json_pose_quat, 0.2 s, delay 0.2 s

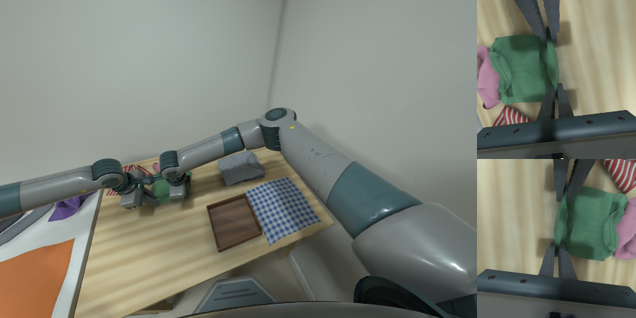R 520 196 36, 15 13 -98, 98 7 16, 9. L 510 314 38, 17 -10 -98, -98 -9 -16, 8. Base. Camera 136 -5 662, 68 -8 -73, -11 -99 0
{"right": {"position": [0.520, 0.196, 0.036], "rotation": [0.009, 0.674, 0.732, 0.099], "gripper": 0.009}, "left": {"position": [0.510, 0.314, 0.038], "rotation": [0.021, -0.733, 0.672, -0.100], "gripper": 0.008}, "base": [0.000, 0.000, 0.000]}

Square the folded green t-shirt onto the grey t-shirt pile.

{"right": {"position": [0.514, 0.193, 0.093], "rotation": [-0.011, 0.671, 0.738, 0.076], "gripper": 0.007}, "left": {"position": [0.503, 0.313, 0.095], "rotation": [0.005, -0.736, 0.673, -0.081], "gripper": 0.006}}
